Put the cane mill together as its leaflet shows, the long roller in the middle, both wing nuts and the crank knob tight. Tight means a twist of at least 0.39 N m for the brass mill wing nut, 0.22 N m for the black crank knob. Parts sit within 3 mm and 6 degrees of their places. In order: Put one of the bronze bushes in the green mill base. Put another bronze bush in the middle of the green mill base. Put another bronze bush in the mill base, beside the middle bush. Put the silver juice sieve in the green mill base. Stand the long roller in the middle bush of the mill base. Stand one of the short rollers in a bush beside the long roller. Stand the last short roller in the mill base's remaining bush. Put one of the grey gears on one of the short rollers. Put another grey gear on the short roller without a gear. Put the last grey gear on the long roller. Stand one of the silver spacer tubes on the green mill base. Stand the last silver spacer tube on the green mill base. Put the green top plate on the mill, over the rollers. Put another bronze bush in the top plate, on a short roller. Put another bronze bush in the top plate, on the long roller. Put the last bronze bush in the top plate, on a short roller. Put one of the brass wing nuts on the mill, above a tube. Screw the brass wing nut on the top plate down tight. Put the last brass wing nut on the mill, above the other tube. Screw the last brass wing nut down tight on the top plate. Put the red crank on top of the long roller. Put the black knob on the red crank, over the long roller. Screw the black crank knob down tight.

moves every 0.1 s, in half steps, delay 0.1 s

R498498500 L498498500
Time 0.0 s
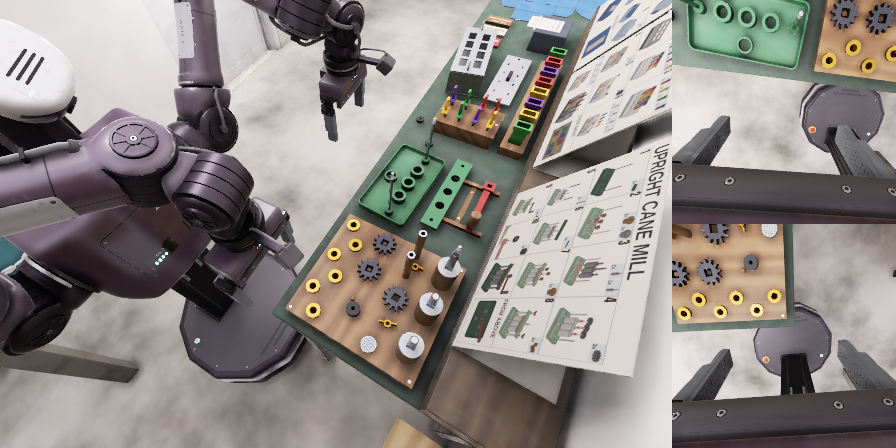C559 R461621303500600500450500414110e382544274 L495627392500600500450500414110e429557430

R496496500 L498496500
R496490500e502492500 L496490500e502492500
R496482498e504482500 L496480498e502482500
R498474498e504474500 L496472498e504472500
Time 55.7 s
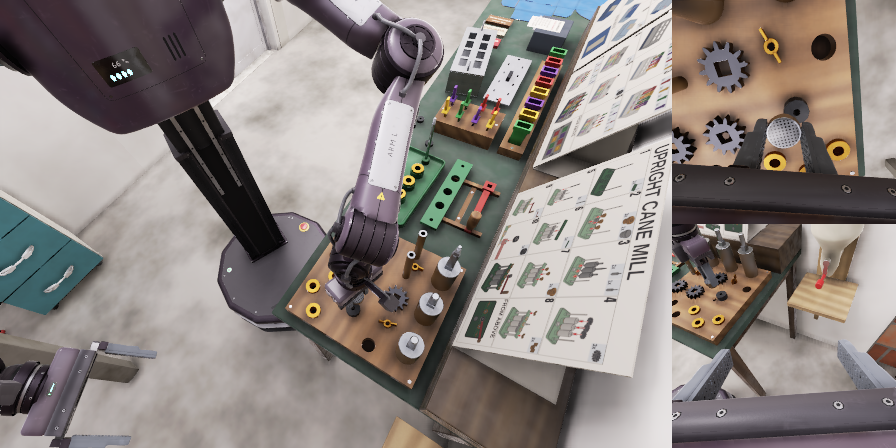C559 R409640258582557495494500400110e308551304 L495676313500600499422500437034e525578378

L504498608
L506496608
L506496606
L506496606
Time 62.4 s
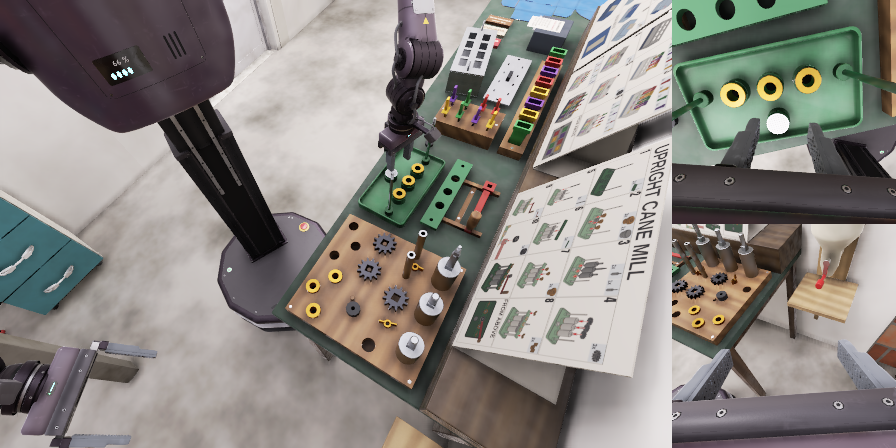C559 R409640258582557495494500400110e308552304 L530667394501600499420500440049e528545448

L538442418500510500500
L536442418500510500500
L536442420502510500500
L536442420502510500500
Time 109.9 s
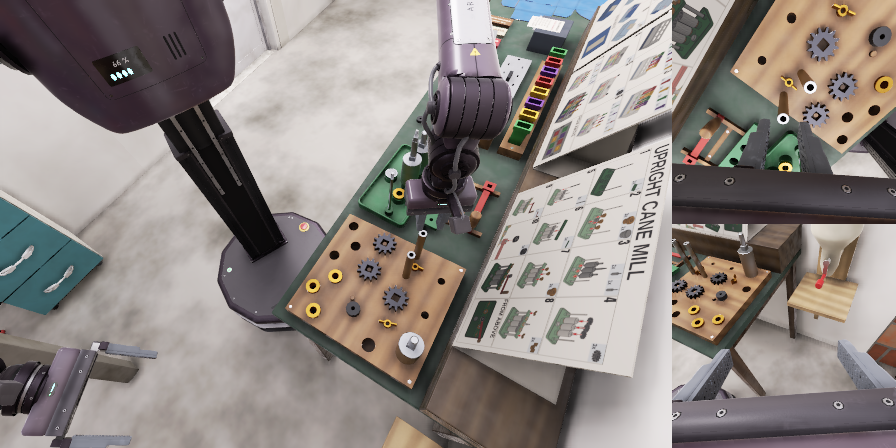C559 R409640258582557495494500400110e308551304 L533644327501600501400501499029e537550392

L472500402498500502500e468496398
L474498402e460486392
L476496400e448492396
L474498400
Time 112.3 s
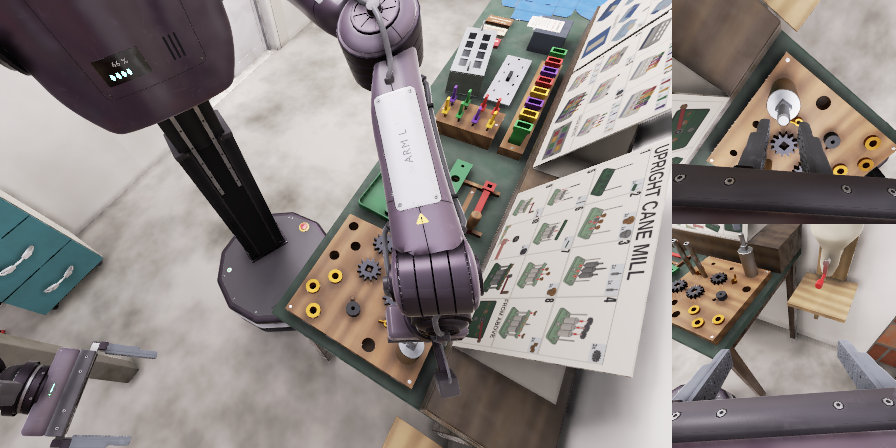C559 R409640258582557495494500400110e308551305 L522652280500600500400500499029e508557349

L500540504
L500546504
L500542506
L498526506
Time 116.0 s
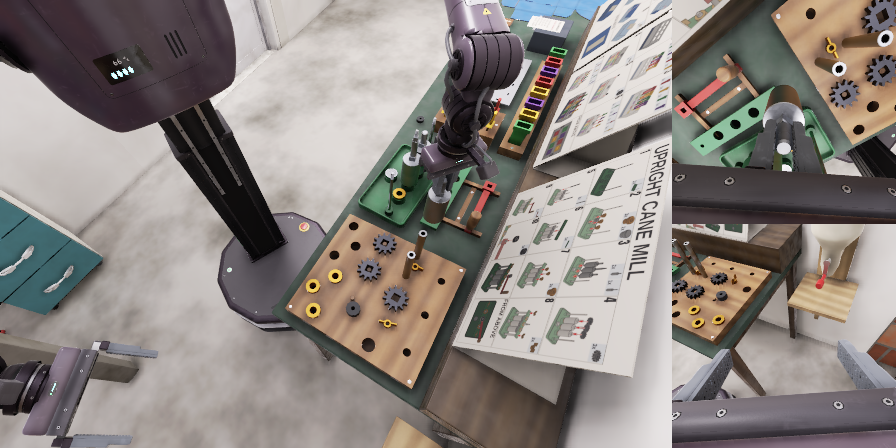C559 R410640258582557495494500400110e308551304 L543647362501600500405501469016e536548430

L446492590
L446496588500500502500
L450506578
L456518566e470502548
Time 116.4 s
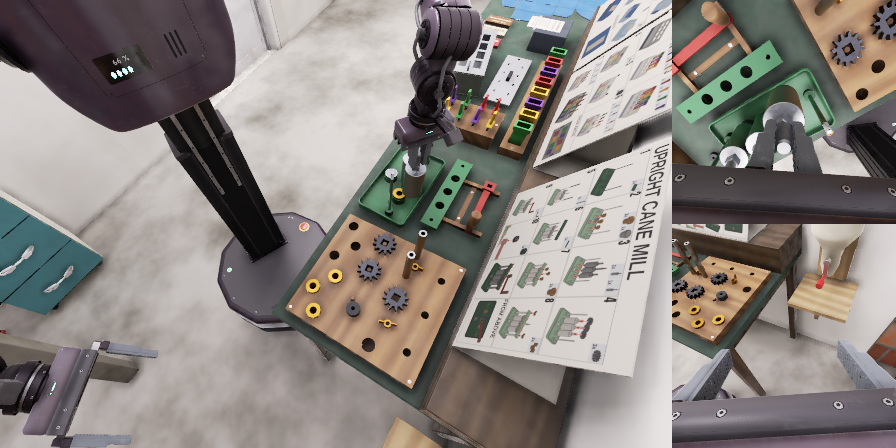C559 R409640258582557495494500400110e308551304 L532648380500600499405500468016e528547447

L474522538e486504520
L490518514e500504498
L498506500e504500492
Le500500498
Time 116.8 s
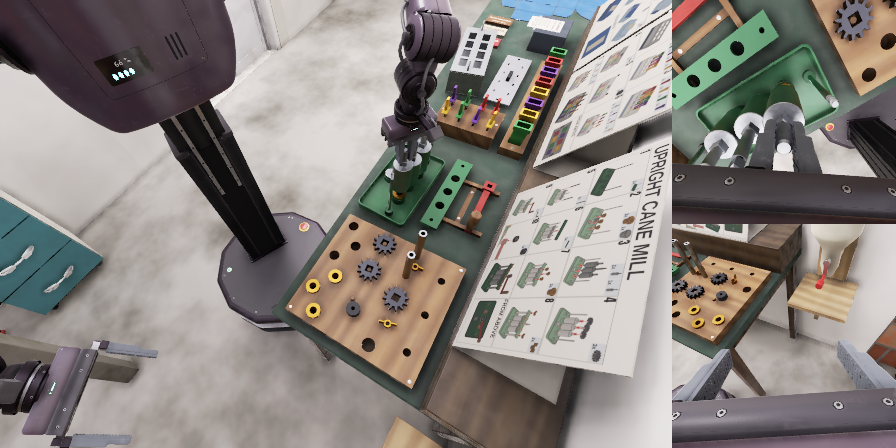C559 R410640258582557495494500400110e308552304 L529654385500600500405500468016e527547450

hold
hold
hold
hold
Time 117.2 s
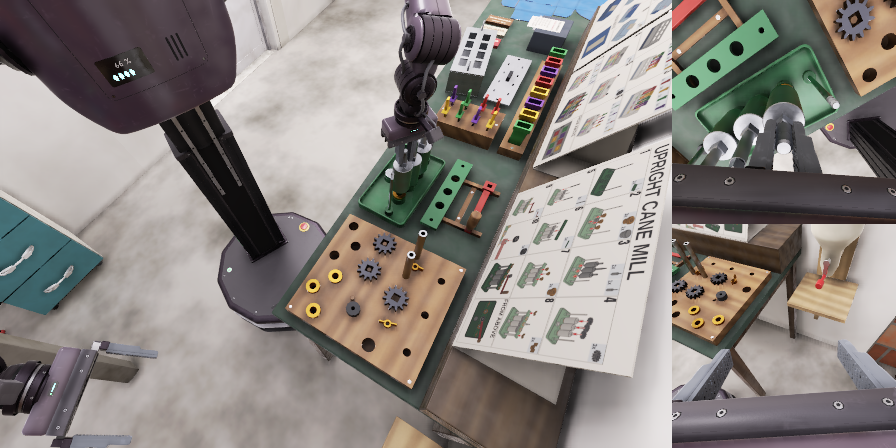C559 R409639258582557495494500400110e308552305 L529654386500600500405500468016e527547450

L496490498
L494490496
L494490496
hold
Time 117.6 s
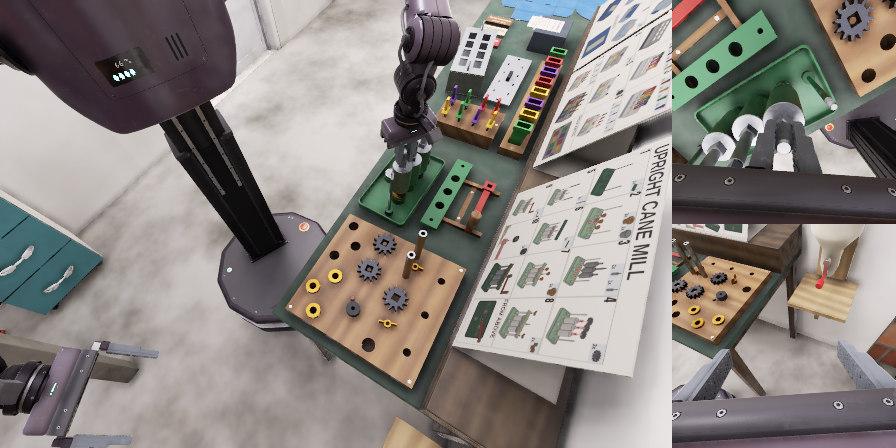C559 R410640258582557495494500400110e308552305 L528654385500600500405500468016e527547449

hold
hold
L498492502
L500494502502500498500
L498494502502506498500
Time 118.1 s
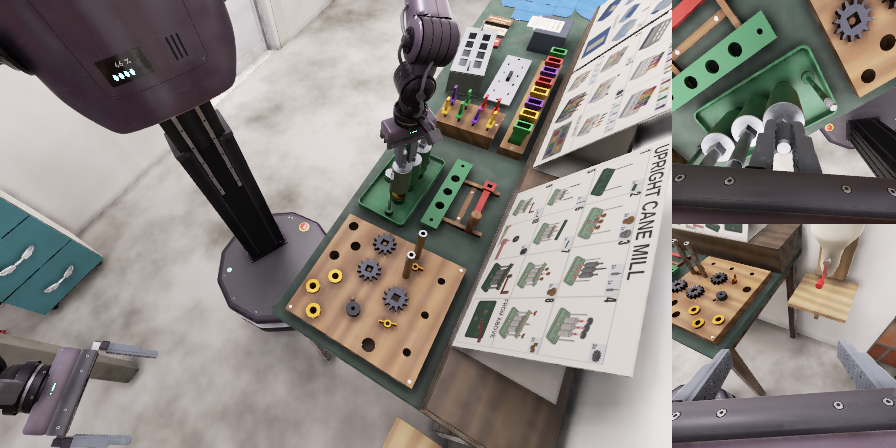C559 R409640258582557495494500400110e308552305 L529655385500600500405500468016e527548449

L498494500500516500500
L496494500500524500500
L496494500500528500500
L496494500500530500500
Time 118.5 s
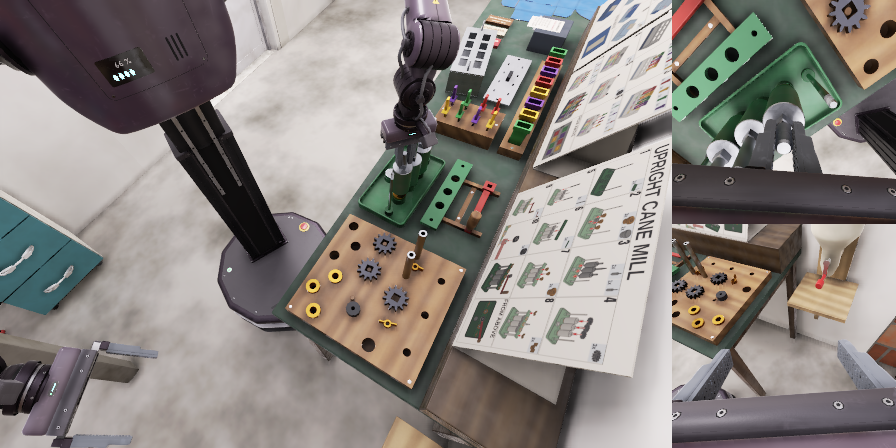C559 R410640258582557495494500400110e308552305 L528656385500600501401500484016e528548448

L498496500500528500500
L498498502500526500500
L498498502500522500500
L498498502500512498500
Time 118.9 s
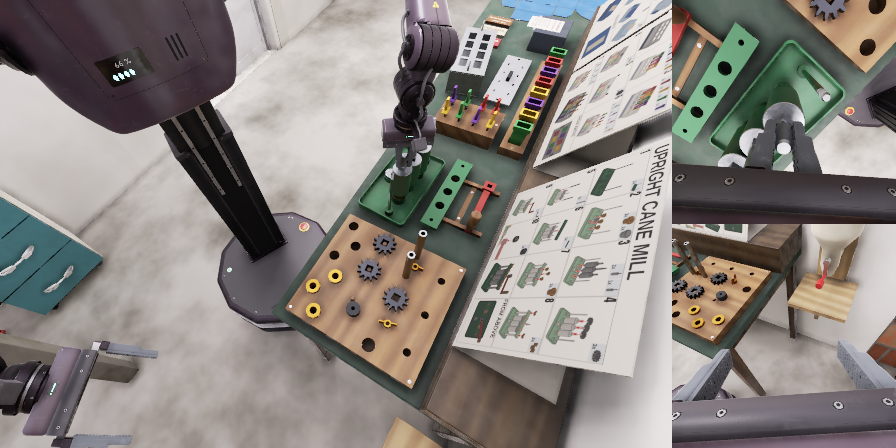C559 R410640258582557495494500400110e308552305 L529658385500600500400500504016e528548447

L496500502500504498500
L496500502
L498500500
L498500500
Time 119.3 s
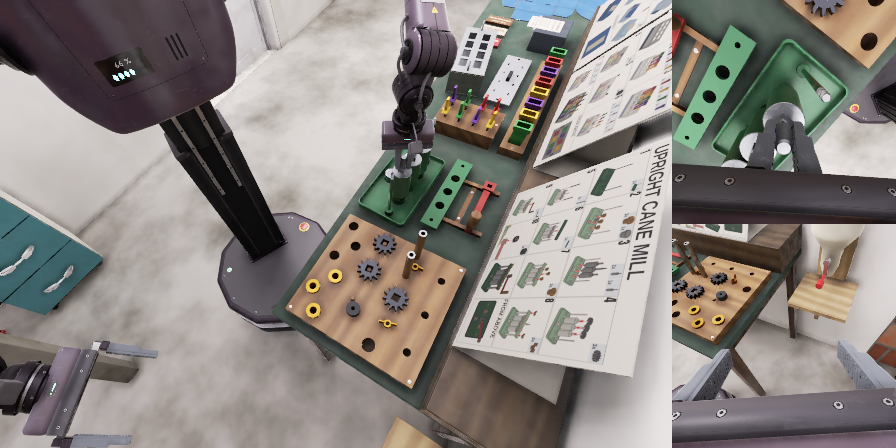C559 R409640258582557495494500400110e308552305 L529660385500600500400500506016e529548446

L496500502
L496496502
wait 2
L498490502
hold
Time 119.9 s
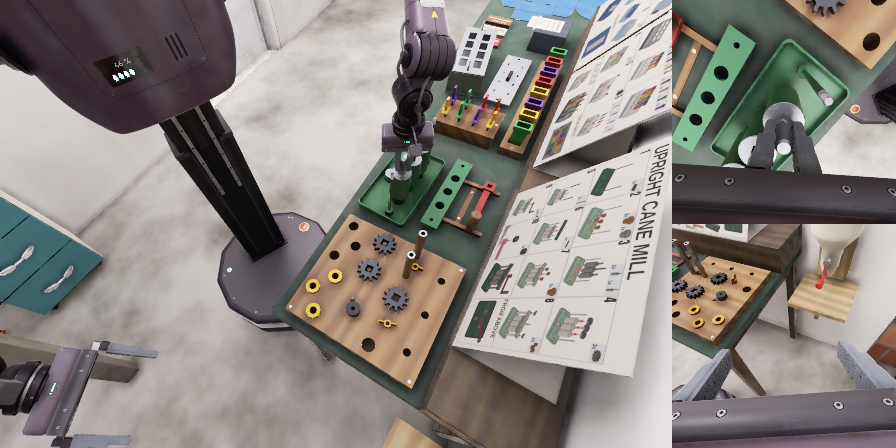C559 R409640258582557495494500400110e308552305 L529661385501600500400501506016e529548446

L498490500
hold
L498490500500500498540
L498498500500500500540
L498498502500500500540
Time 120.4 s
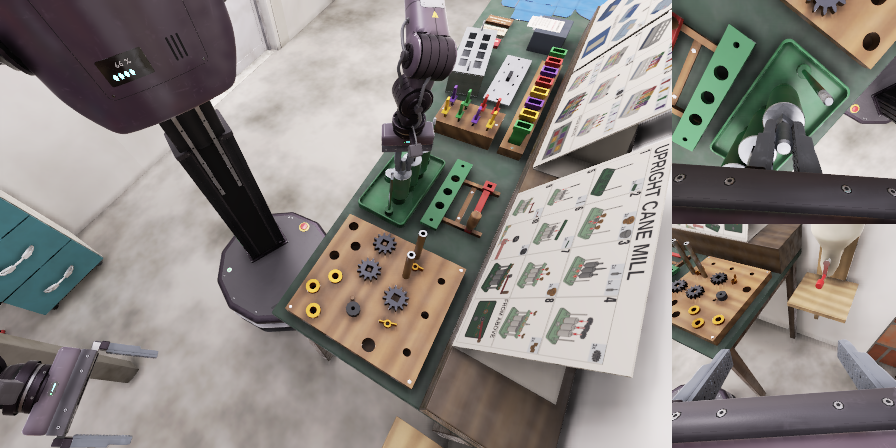C559 R409640258582557495494500400110e308552305 L529661385501600500400501506016e529549446

L496498502500500498540
L496498502500500498540
L498498502500500500540
L500500502500500500535
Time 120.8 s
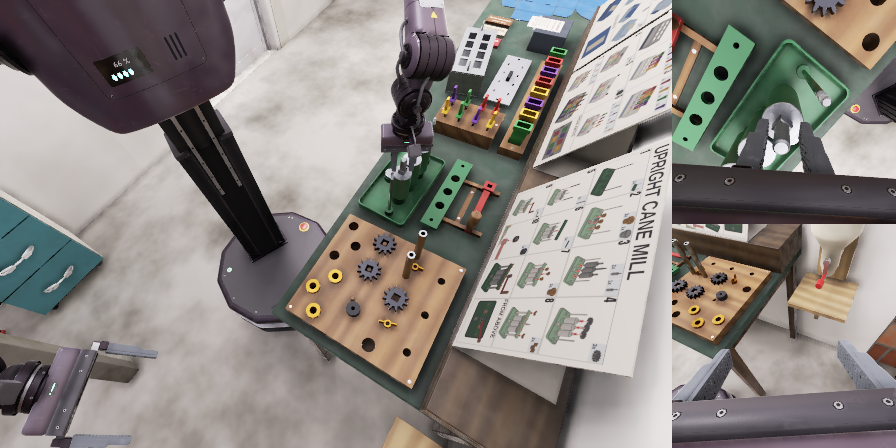C559 R409640258582557495494500400110e308552304 L528661385501600500400501506038e529549445

hold
hold
hold
hold
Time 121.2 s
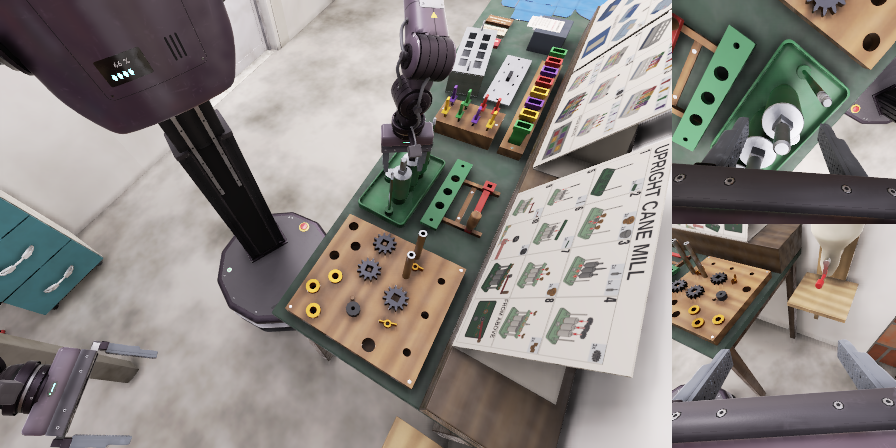C559 R409640258582557495494500400110e308552304 L528661385501600501400501506073e529549445

L498490504
L500478504500500502500
L500466502
L498454500
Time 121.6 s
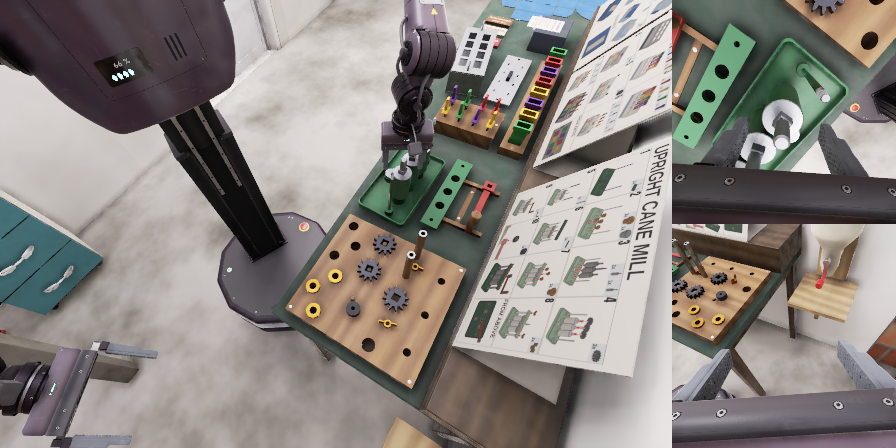C559 R409640258582557495494500400110e308552304 L529658385500600501400500506073e528548448

L492468486500496500500
L484498464500490500500
L478530446500484500500
L474554438500482500500
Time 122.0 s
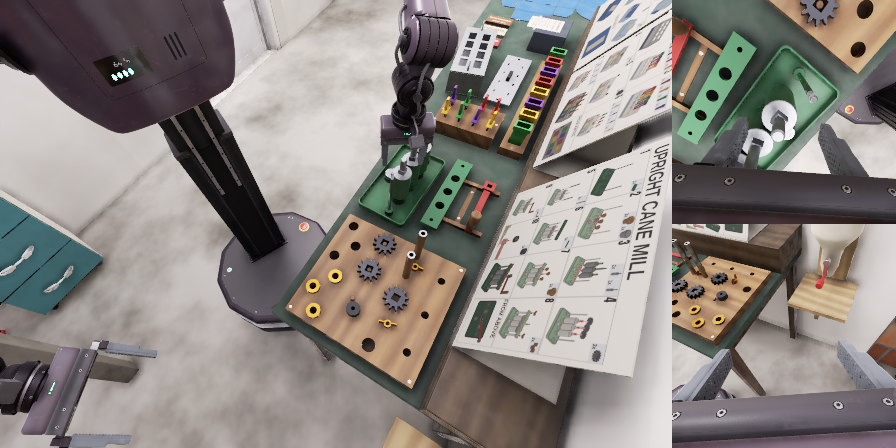C559 R409640258582557495494500400110e308552304 L526654380500600500400500501073e531549441

L472566436500482500500
L470568434500480500500
L470564430498480500500
L470556424498484500500e508540400
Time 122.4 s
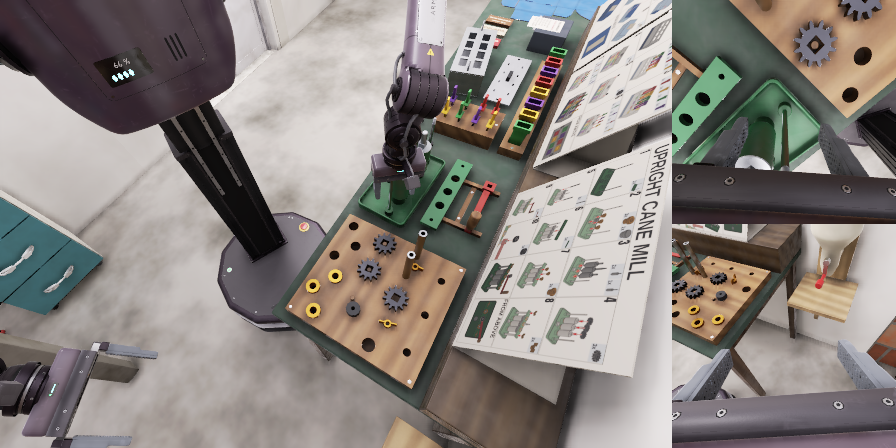C559 R409640258582557495494500400110e308552305 L520669365500600501401500486073e537559421

L472546422498490500500e500538402
L478538422e494534412
L484536446500498500500
L492532478
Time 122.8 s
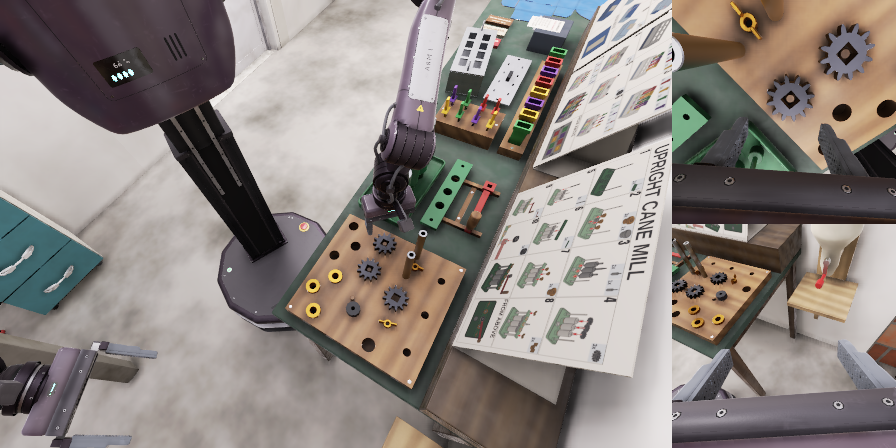C559 R409640258582557495494500400110e308552305 L515680347500600500402500480073e536566402

L498522498
L502508504
hold
hold
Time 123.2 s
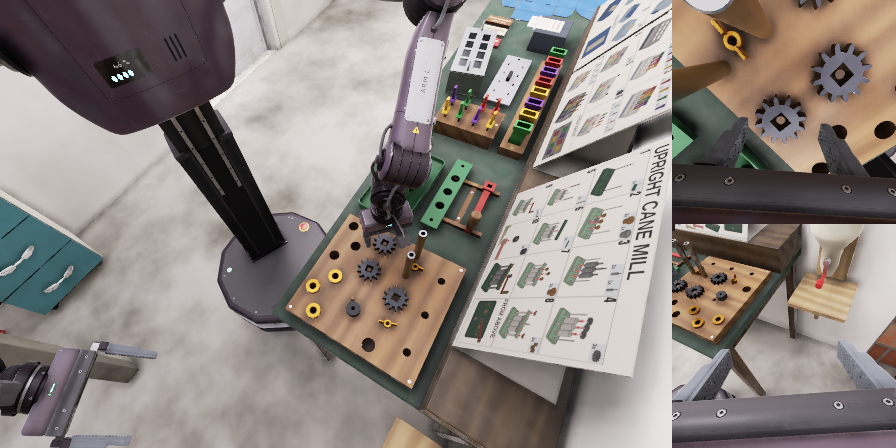C559 R409640258582557495494500400110e308552305 L514684346500600500402500479073e535568401

hold
hold
hold
L502498504
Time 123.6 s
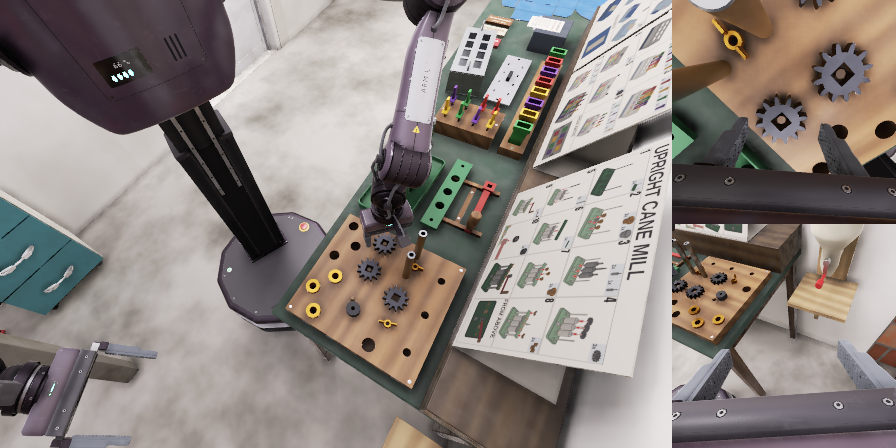C559 R409640258582557495494500400110e308552305 L514684346500600500402500479073e536568401

hold
hold
L500500502
L502508502
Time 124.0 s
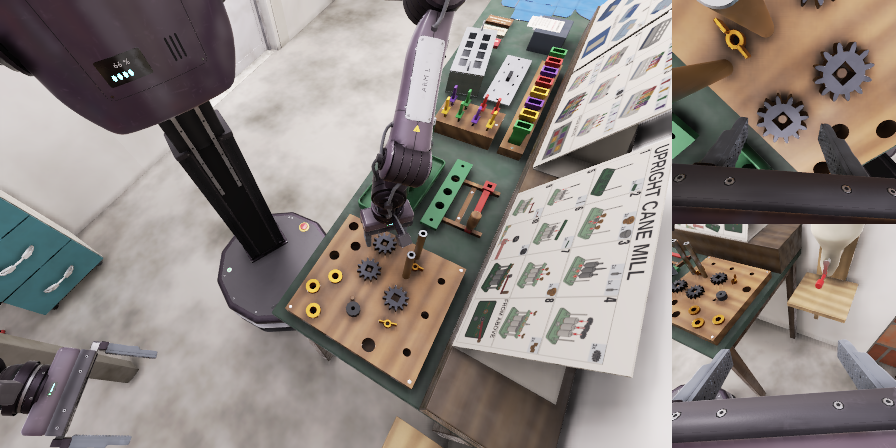C559 R409640258582557495494500400110e308552305 L515684346500600500402500479073e536568401

L502516502498500500500
L502524502
L502528502
L500524500
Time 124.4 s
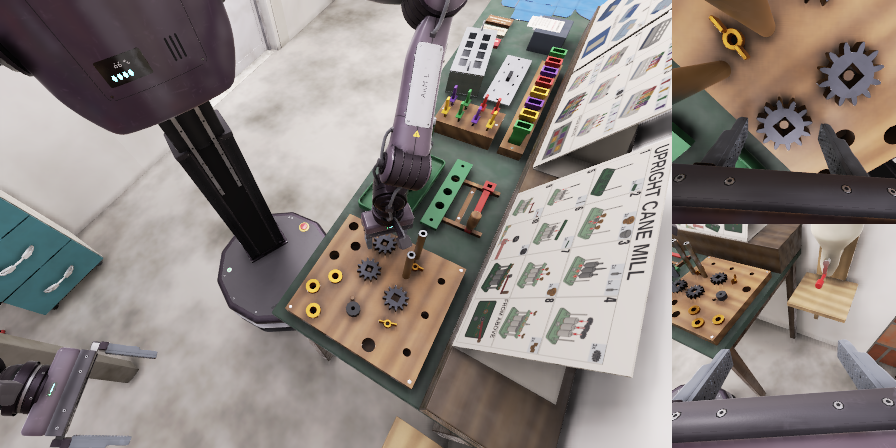C559 R409640258582557495494500400110e308552305 L515689346500600500402500479073e535570400

L498516500
L500506502
hold
L500500502
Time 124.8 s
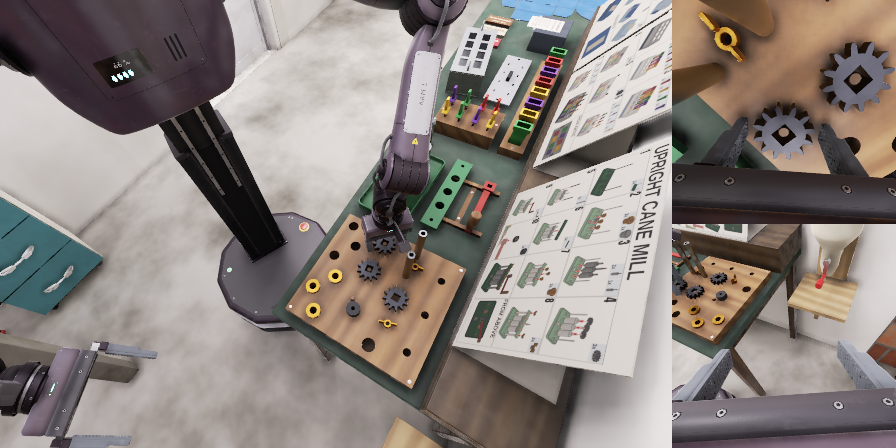C559 R409640258582557495494500400110e308552305 L515691346500600500402500479073e534571400

hold
L500498502500498500475
L500498502
hold
hold
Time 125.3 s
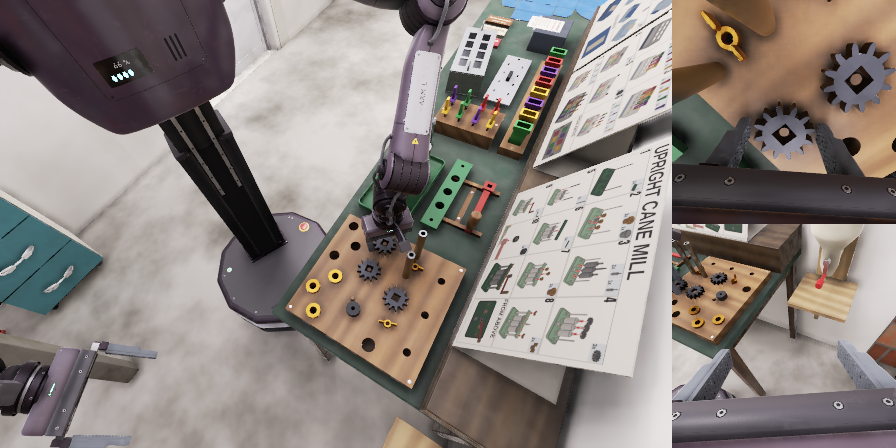C559 R409640258582557495494500400110e308552305 L515691346500600500402500478060e534571400

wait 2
L500498502
L500490502
L500480502
L500468500
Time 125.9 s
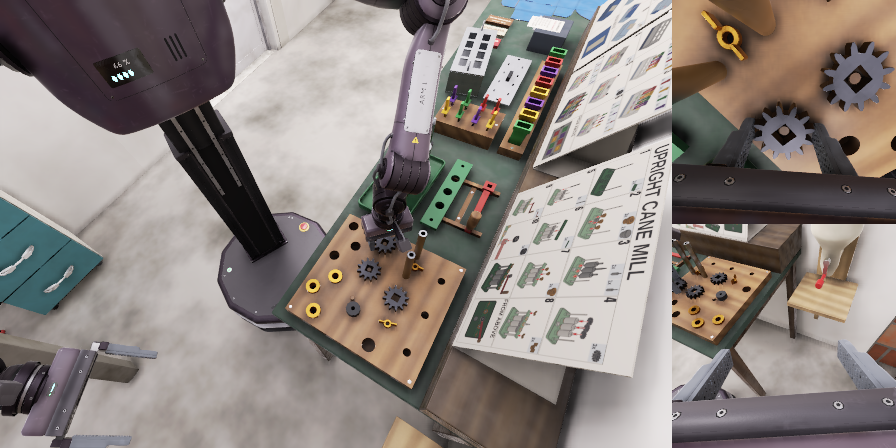C559 R409640258582557495494500400110e308552305 L515689346500600500402500478059e535571400

L500460502
L502448504e510472512
L508438512500502500500e512464522
L524430528
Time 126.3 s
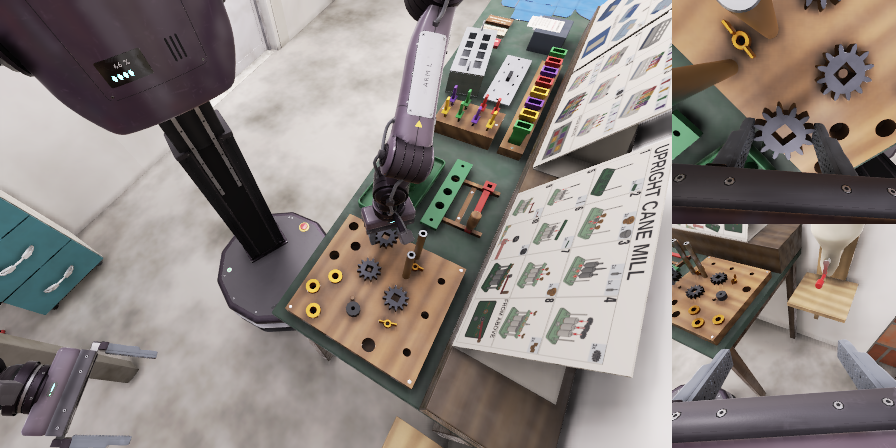C559 R409640258582557495494500400110e308552305 L516678347500600499402500479059e537565404

L540426546500502500500
L548426556500502500500
L550428558500502500500
L550430556500504500500
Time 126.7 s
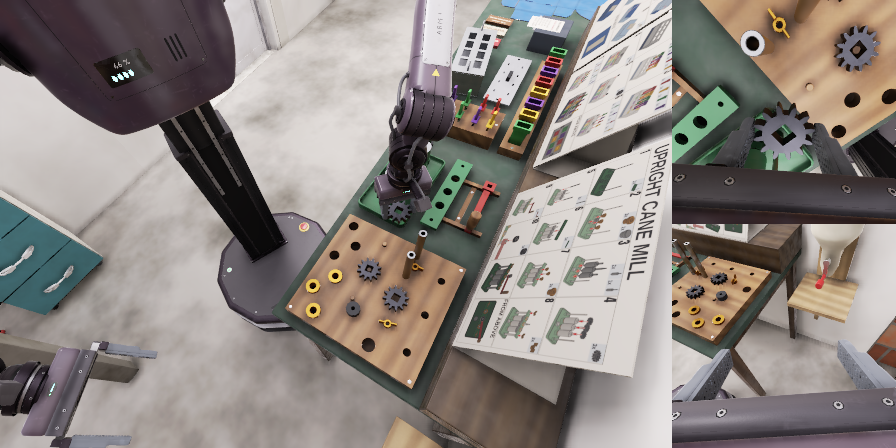C559 R409640258582557495494500400110e308552305 L526662358500600499402500480059e537555422

L550430556
L552430556502502500500
L552430556502502500500
L550430558500502500500
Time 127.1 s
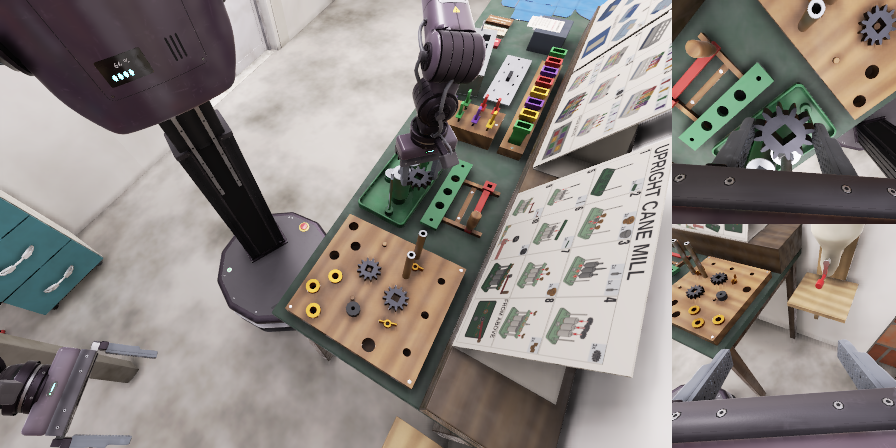C559 R409640258582557495494500400110e308552305 L537647370500600500402500482059e533549438

L548430558500502500500
L542438566500504500500
L532448578
L510470590
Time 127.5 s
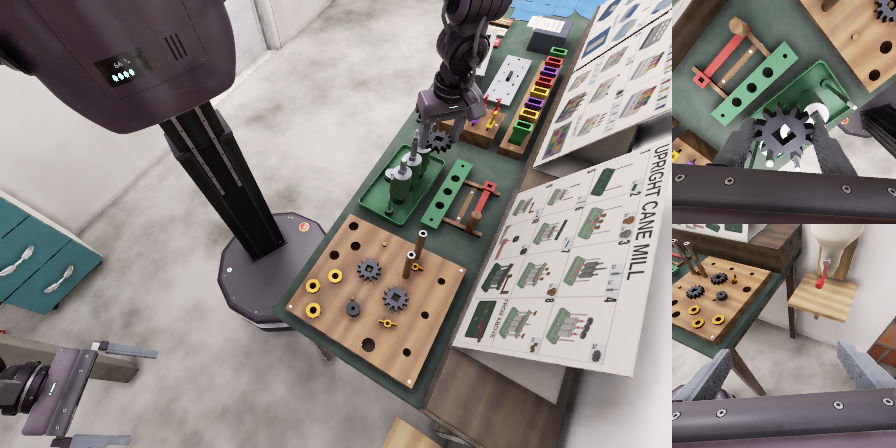C559 R409640258582557495494500400110e308552305 L547634385500600499401500485059e525546453

L492492598
L486516592e446476554
L486538576e460474536
L492562548
